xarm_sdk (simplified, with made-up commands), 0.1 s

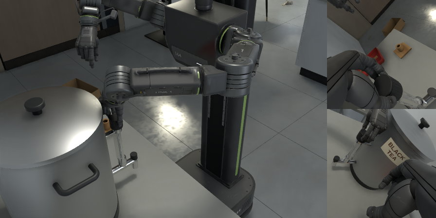R 474 -108 343, 0 0 -100, 75 66 0, 21, tips 13 16 105, 13 63 105, 6 36 62, -8 34 56, -18 32 50. L 559 119 270, 0 1 -100, 16 99 1, 31, tips 14 -17 104, 20 -61 105, 5 -61 105, -8 -33 49, -18 -33 44. Base. Camera 958 815 875, -52 -62 -59, -74 67 -4
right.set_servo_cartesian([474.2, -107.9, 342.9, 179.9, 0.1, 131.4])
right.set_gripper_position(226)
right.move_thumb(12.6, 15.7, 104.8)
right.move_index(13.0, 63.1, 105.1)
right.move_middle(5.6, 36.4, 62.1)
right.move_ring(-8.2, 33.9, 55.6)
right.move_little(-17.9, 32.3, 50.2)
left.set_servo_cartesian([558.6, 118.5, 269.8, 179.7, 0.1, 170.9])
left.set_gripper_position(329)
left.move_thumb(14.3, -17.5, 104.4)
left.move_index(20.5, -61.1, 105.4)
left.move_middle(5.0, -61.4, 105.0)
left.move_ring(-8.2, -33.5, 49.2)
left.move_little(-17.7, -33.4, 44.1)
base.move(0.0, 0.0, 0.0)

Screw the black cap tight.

right.set_servo_cartesian([473.9, -107.6, 343.0, 179.9, 0.0, 131.4])
right.set_gripper_position(228)
right.move_thumb(12.6, 15.8, 104.8)
right.move_index(13.0, 62.4, 105.1)
right.move_middle(5.6, 36.4, 62.2)
right.move_ring(-8.2, 33.9, 55.3)
right.move_little(-17.6, 32.3, 49.8)
left.set_servo_cartesian([559.0, 119.1, 270.4, 180.0, 0.1, 166.5])
left.set_gripper_position(171)
left.move_thumb(12.4, -30.4, 101.4)
left.move_index(19.1, -51.2, 103.3)
left.move_middle(5.1, -54.0, 102.9)
left.move_ring(-8.2, -34.0, 48.4)
left.move_little(-17.8, -34.3, 43.4)
base.move(0.1, 0.0, 0.0)
